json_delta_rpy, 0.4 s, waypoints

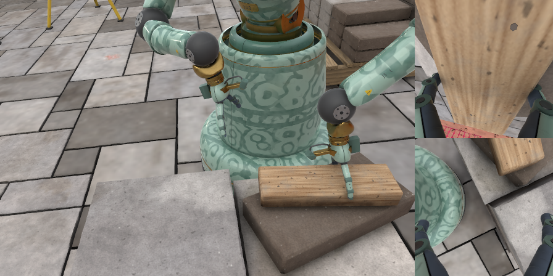R 302 134 421, -11 32 -94, 88 47 6, 83, tips 0 -62 89, 0 62 89. L 220 368 329, 2 27 -96, -69 -69 -21, 83, tips 0 47 96, 0 -48 96. Camera 703 532 829, -49 -61 -62, -73 68 -8

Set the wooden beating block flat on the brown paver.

{"right": {"position": {"x": 1.8, "y": -50.1, "z": 19.2}, "rotation": {"roll": -0.1, "pitch": 0.1, "yaw": 0.1}, "thumb": {"thumb_x": 0.0, "thumb_y": 0.1, "thumb_z": 0.0}, "index": {"index_x": 0.0, "index_y": 0.0, "index_z": -0.4}}, "left": {"position": {"x": -2.9, "y": 1.5, "z": 0.3}, "rotation": {"roll": 0.2, "pitch": -0.3, "yaw": 16.1}, "grip": 0.83, "thumb": {"thumb_x": 0.0, "thumb_y": -43.0, "thumb_z": -2.0}, "index": {"index_x": 0.0, "index_y": 73.0, "index_z": -38.0}}}
